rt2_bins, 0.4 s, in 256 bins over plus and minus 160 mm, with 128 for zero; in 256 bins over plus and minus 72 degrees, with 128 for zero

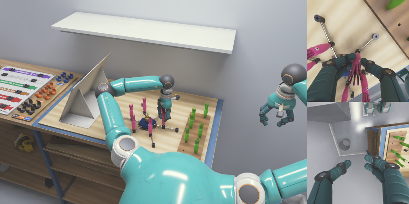R 358 -272 329, 16 1 -99, 0 100 1, 31, tips 0 -25 145, 12 24 147, -12 23 147. L 482 214 90, 0 4 -100, -69 -72 -3, 9, tips 0 14 144, 12 -12 146, -12 -13 146. Base. Camera -486 -124 975, 74 30 -60, 38 -92 0

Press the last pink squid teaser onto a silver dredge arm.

0 128 128 128 128 128 128 192 128 128 128 128 128 128 128 128 128 128 128 125 128 128 128 255 128 128 128 128 128 128 128 128 128 128 128 128
